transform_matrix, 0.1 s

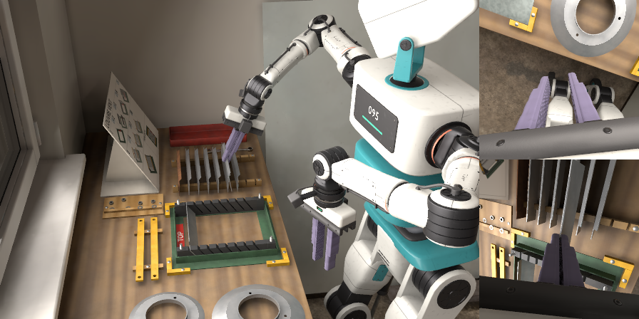R 387 -454 135, 40 -7 -92, -90 17 -40, 2. L 341 180 218, 0 0 -100, 30 -95 0, 31. Base. Camera 837 1142 1135, -25 -82 -52, -95 30 -1
right matrix: -0.182 -0.900 0.395 0.387 -0.983 0.166 -0.073 -0.454 0.000 -0.402 -0.916 0.135; gripper: 0.002
left matrix: 0.955 0.297 -0.005 0.341 0.297 -0.955 -0.003 0.180 -0.005 0.002 -1.000 0.218; gripper: 0.031
base: 0.000 0.000 0.000

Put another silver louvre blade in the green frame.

right matrix: -0.182 -0.931 0.316 0.429 -0.983 0.171 -0.062 -0.414 0.003 -0.322 -0.947 0.132; gripper: 0.000
left matrix: 0.955 0.297 -0.005 0.341 0.297 -0.955 -0.004 0.180 -0.006 0.002 -1.000 0.218
